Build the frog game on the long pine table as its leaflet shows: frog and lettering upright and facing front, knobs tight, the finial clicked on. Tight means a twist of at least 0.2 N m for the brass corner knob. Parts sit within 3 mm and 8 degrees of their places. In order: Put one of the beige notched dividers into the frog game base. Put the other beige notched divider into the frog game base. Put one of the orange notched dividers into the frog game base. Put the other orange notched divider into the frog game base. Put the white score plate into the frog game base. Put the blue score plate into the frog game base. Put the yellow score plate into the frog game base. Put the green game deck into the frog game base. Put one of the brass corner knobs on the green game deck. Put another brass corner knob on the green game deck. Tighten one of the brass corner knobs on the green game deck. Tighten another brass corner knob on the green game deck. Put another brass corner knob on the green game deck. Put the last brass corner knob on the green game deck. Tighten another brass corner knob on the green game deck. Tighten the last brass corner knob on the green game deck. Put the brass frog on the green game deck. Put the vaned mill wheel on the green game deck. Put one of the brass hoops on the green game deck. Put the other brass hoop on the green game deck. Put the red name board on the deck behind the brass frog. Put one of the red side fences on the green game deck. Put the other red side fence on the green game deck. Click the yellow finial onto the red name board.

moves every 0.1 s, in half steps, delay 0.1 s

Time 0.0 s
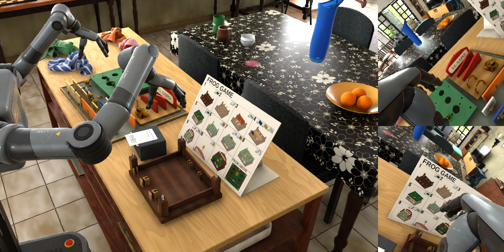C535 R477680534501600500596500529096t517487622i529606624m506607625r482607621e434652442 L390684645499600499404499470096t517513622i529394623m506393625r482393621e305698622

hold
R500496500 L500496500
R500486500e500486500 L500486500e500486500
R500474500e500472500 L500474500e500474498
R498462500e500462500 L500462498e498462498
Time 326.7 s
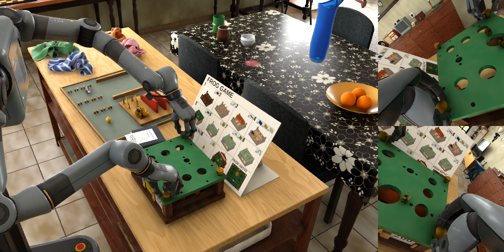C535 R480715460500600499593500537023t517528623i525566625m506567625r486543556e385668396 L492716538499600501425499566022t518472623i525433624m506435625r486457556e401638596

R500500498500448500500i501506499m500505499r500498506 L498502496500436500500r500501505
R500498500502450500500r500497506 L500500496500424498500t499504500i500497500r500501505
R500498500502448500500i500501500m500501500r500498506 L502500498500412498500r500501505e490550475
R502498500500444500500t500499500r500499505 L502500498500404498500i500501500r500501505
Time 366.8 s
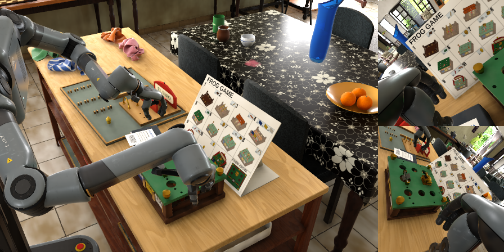C535 R504687430501600500529500596034t516522623i526571624m506571624r487540567e412649395 L464705559502600505416505447033t517478623i526428625m506428624r487460567e375653610

L469500602502500498500e429464551
L467500601e427460547
L463500601502498498500e427458541
L459500601500498496500e424448537
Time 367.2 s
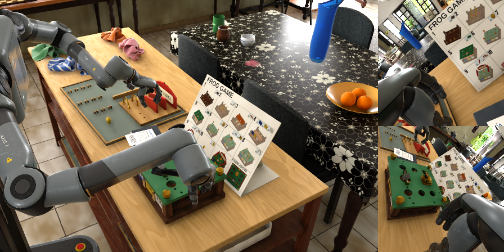C535 R504687430501600500529500596034t516522623i526571624m506571624r487540567e412649395 L457705582504600506416507447033t517478623i526428625m506428624r487460567e359645621

L459498597
L456498595502498498500
L454500595502498498500
L455500597
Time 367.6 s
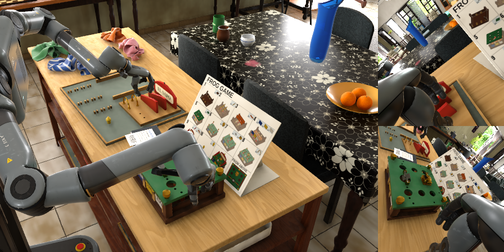C535 R504687430501600500529500596034t516522623i526571624m506571624r487540567e412649395 L448705604506600506417509445033t517478623i526428625m506428624r487460567e343632626

L455502597500500498500
L456508591502500496500e460440503
L460520583502498496500e468460498
L465536573
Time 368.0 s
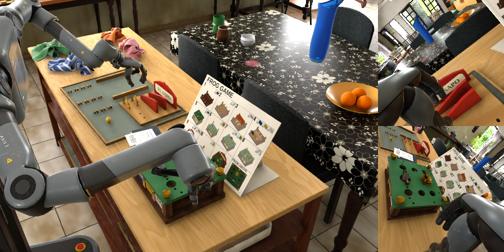C535 R504687430501600500529500596034t516522623i526571624m506571624r487540567e412649395 L438707625509599507417511445033t517478623i526428625m506428624r487460567e334621627

L472554554
L482566535
L491562519
L497554508
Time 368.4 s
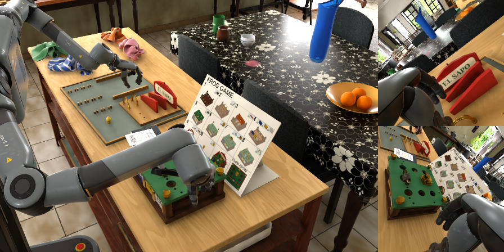C535 R504687430501600500529500596034t516522623i526571624m506571624r487540567e412649395 L433719635509599507417511445033t517478623i526428625m506428624r487460567e332627626

L500536502
L500516498
hold
hold
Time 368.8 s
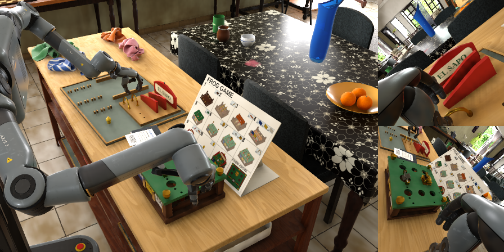C535 R504687430501600500529500596034t516522623i526571624m506571624r487540567e412649395 L433725636509599507417511445033t517478623i526428625m506428624r487460567e333631626

L500500500
L500502500500500498500t500496500i499506500m500505500
L500506500
L498508500i499506500m500505500
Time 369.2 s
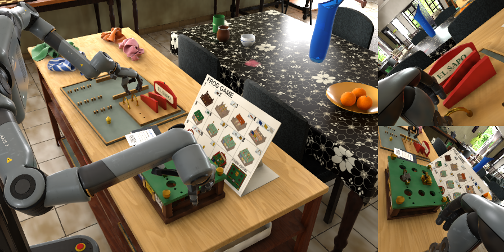C535 R504687430501600500529500596034t516522623i526571624m506571624r487540567e412649395 L433726636510599507417512445029t517476623i526431625m506431624r487460567e332632625

L498510500t500497500i500505499m500505500
L500514500t500497500i500503500m500504500
L500522500t500497500i500502500
L500522498t500497500
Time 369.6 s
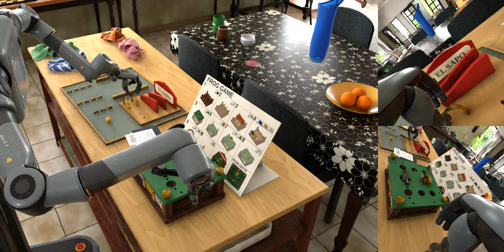C535 R504687430501600500529500596034t516522623i526571624m506571624r487540567e412649395 L433729636510599507418512445020t517473623i525437625m506436624r487460567e332634625

L500512500t500499500i500501500m500501500
Lt500496499i500503499m500503499r500500498
Lt500501500i500501500m500501500r500501500
Lt500497499i500502499m500501499r500500499
Lt500497501i500504501m500504501r500500501
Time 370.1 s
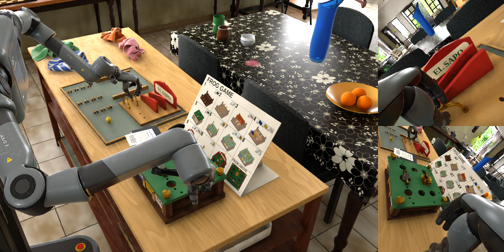C535 R504687430501600500529500596034t516522623i526571624m506571624r487540567e412649395 L433731636510599507418512445015t517470623i525439624m506439624r487460566e333637624

Li500504500
Li500504501
Lt500495500i499506500m500506500
Lt500495500i499506500m500506500
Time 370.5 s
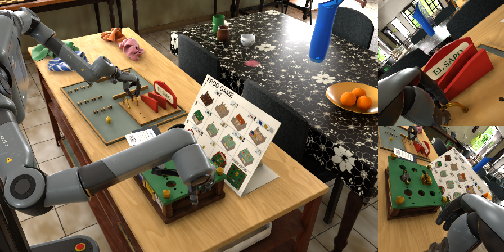C535 R504687430501600500529500596034t516522623i526571624m506571624r487540567e412649395 L433731636510599507418512445006t517466624i524443625m506443625r487460567e333637624

Lt500494499
Lt500496498i500503498m500501498
Lt501493498i500503498m500501498r500500497
hold
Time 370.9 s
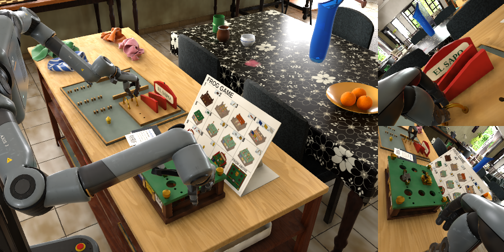C535 R504687430501600500529500596034t516522623i526571624m506571624r487540567e412649395 L433731636510599507418512445004t517465624i524446625m506445625r487460566e333637624

Lt501494498m500502499r500500497
Lr500500497
L500490498
L500472498e501472508
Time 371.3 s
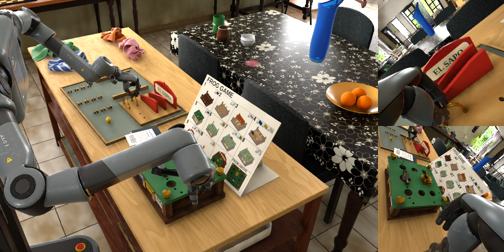C535 R504687430501600500529500596034t516522623i526571624m506571624r487540567e412649395 L433730635510599507417512445003t517465623i524445625m506445625r487460562e332636624

L498450500r500499498e497454510
L500428500e495436510
L503418484
L511420455500500500500
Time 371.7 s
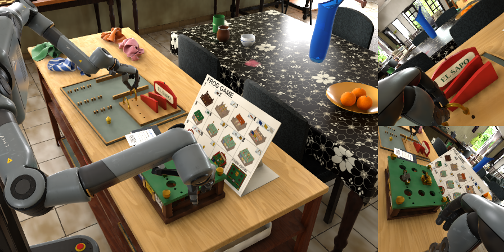C535 R504687430501600500529500596034t516522623i526571624m506571624r487540567e412649395 L433718635510599507418512445003t517464623i524445625m506445625r487459560e332627626

L517436429502500498500
L522462408502502498500
L525482398502502498500
L527492396502502498500
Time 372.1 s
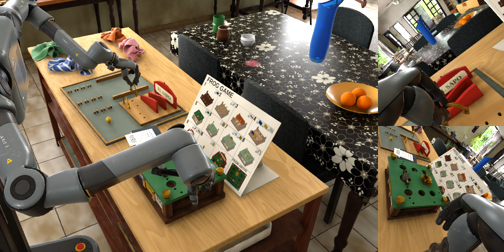C535 R504687430501600500529500596034t516522623i526571624m506571624r487540567e412649395 L437706615512599508417515445003t517464623i524445625m506445625r487459560e334624627

L527496396e536562496
L525496396500502498500e541562491
L525496394502502496500e547568485
L527496394e555574478
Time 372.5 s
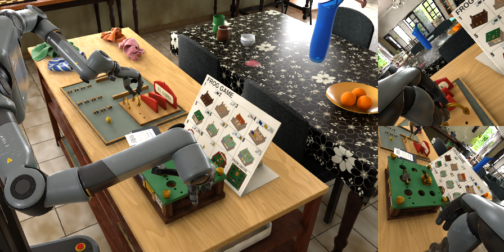C535 R504687430501600500529500596034t516522623i526571624m506571624r487540567e412649395 L443705592514599509417517447003t517464623i524445625m506445625r487459560e343639625

L527494394502502498500e560572470
L527496394502502498500e566568463
L525496396502502498500e569564455
L525496394502502498500e571558449
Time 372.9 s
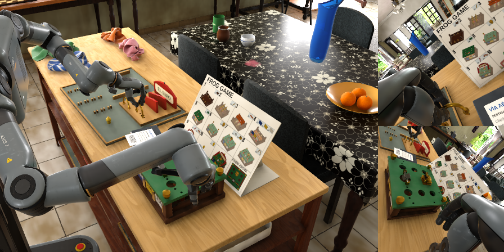C535 R504687430501600500529500596034t516522623i526571624m506571624r487540567e412649395 L449704568516598510417519448003t517464623i524445625m506445625r487459560e357654616

L525494394502502496500e572550443
L525496396e572544437
L525496396500502498500e569540431
L525494396500502498500e567532427
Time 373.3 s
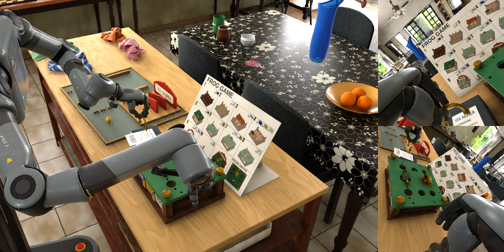C535 R504687430501600500529500596034t516522623i526571624m506571624r487540567e412649395 L454703545518598511416521449003t517464623i524445625m506445625r487459560e373664602

L525494394502502496500e565524421
L525494396502502496500e560518418
L525496396e556512414
L525496396502502498500e552506412
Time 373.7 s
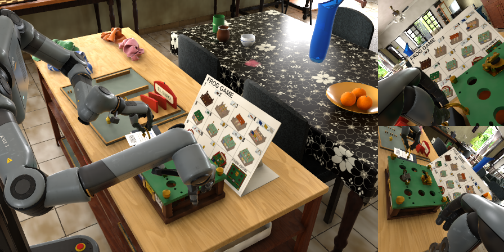C535 R504687430501600500529500596034t516522623i526571624m506571624r487540567e412649395 L459702522520597513416524450003t517464623i524445625m506445625r487459560e386669584

L520500412e539502425
L512510441500502498500
L508514469
hold
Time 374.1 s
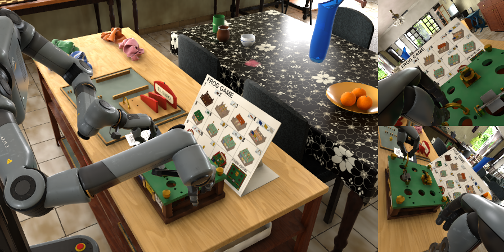C535 R504687430501600500529500596034t516522623i526571624m506571624r487540567e412649395 L463704507522597513416526452003t517464623i524445625m506445625r487459560e392669571

hold
hold
hold
L500506500498500504500
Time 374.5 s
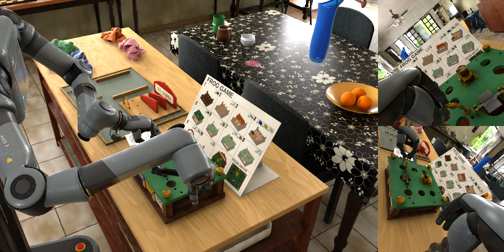C535 R504687430501600500529500596034t516522623i526571624m506571624r487540567e412649395 L463704508522597513416526452003t517464623i524445625m506445625r487459560e392669571

L502514500499498508500
L502514500
L500510502500500502500
L500508500
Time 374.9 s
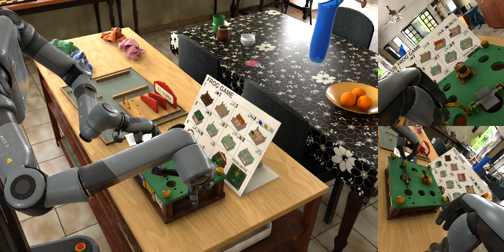C535 R504687430501600500529500596034t516522623i526571624m506571624r487540567e412649395 L463707507518598513416522451003t517464623i524445625m506445625r487459560e392670570

L500506500
L500504500
hold
hold
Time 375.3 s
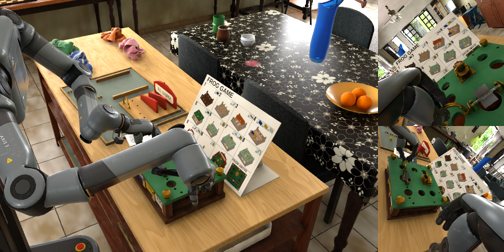C535 R504687430501600500529500596034t516522623i526571624m506571624r487540567e412649395 L463708507518598513416522451003t517464623i524445625m506445625r487459560e391670570

hold
hold
L500506500
L500512498
hold
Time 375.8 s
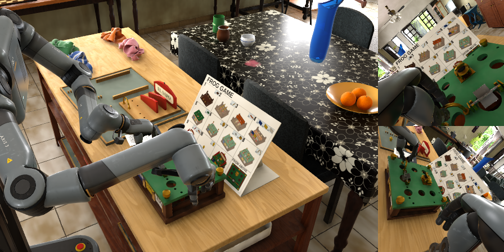C535 R504687430501600500529500596034t516522623i526571624m506571624r487540567e412649395 L463709507518598513416522451003t517464623i524445625m506445625r487459560e391670570

hold
hold
Lt500498499i500502499m500502499
Lt500499500i500501500m500501500
Lt500501500i500499500m500499500
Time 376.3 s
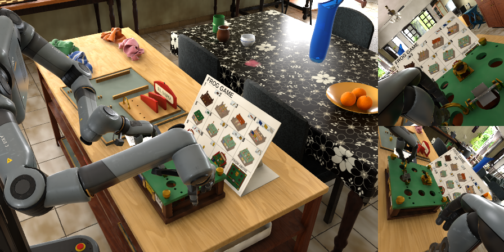C535 R504687430501600500529500596034t516522623i526571624m506571624r487540567e412649395 L463709507518598513416522451003t517465623i524445625m506445625r487459560e391670570

Lt500501500i500498500m500498500
Lt500502500i500497500m500497500
Lt500503500i500497500m500496500
Lt500504500i501495500m500494500r500500501
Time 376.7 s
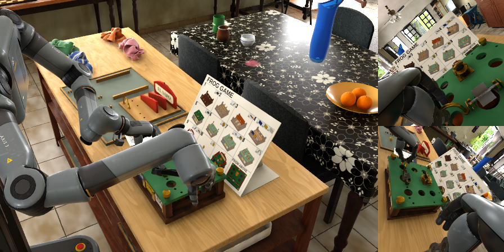C535 R504687430501600500529500596034t516522623i526571624m506571624r487540567e412649395 L463709507518598513416522451007t517466623i524443625m506443625r487459560e391670570

Lt500502500i500495500r500501504
Lr500501505
Lr500501505
hold
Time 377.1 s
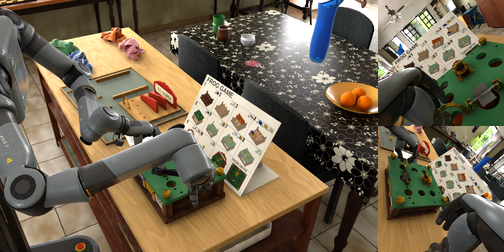C535 R504687430501600500529500596034t516522623i526571624m506571624r487540567e412649395 L463709507518598513416522451015t517469623i525438625m506437625r487460563e391670570

hold
L500498500
L500496500
L500490500
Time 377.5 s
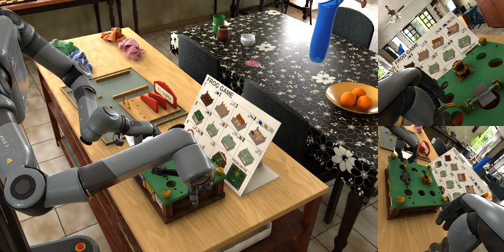C535 R504687430501600500529500596034t516522623i526571624m506571624r487540567e412649395 L463709507518598513416522451015t517469623i525437625m506437625r487460566e391670570

L498478500
L495472512
L490472533e496494532
L480484560498498500500e480496558
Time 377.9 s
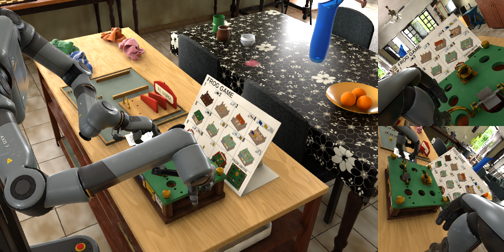C535 R504687430501600500529500596034t516522623i526571624m506571624r487540567e412649395 L462704510518598513416522451015t517469623i525437625m506437625r487460566e391670573

L472500582494498498500e457500577
L466512595494498498500e442500586
L467514599494498498500e434494587
L467514597494500498500e430488585
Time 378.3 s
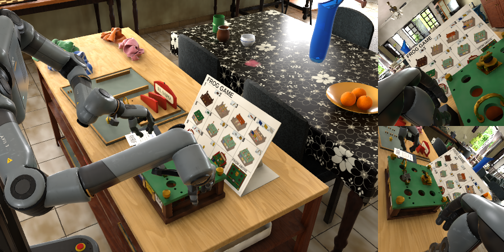C535 R504687430501600500529500596034t516522623i526571624m506571624r487540567e412649395 L456705530519598508416520449015t517469623i525437625m506437625r487460566e379669592

L466514595494500498500e425480579
L467514597494498498500e423472574
L467514597494498498500e421462570
L467516597494498498500e420454564
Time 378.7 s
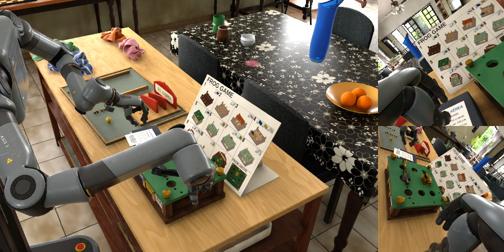C535 R504687430501600500529500596034t516522623i526571624m506571624r487540567e412649395 L449708548520598504417519448015t517469623i525437625m506437625r487460566e367665605

L467516597494498498500e422448558
L467514597494500498500e423442549
L467514597494500498500e427434543
L466514595494498498500e432430535
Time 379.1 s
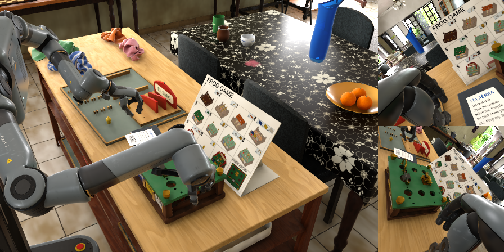C535 R504687430501600500529500596034t516522623i526571624m506571624r487540567e412649395 L441712573521598498418517446015t517469623i525437625m506437625r487460566e345650620

L467514597494498498500e438428526
L467514599494498498500e445428520
L467514599494498498500e451428515
L467514597494500498500
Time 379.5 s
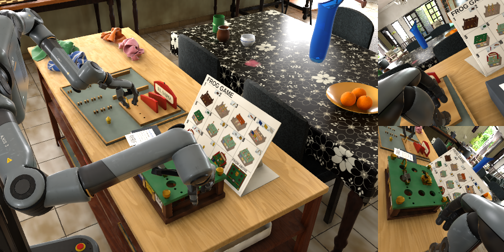C535 R504687430501600500529500596034t516522623i526571624m506571624r487540567e412649395 L434715594522597494419515444015t517469623i525437625m506437625r487460566e333634625

L469514596494500498500
L469514596494498498500
L467514597494498498500
L466516595494498498500
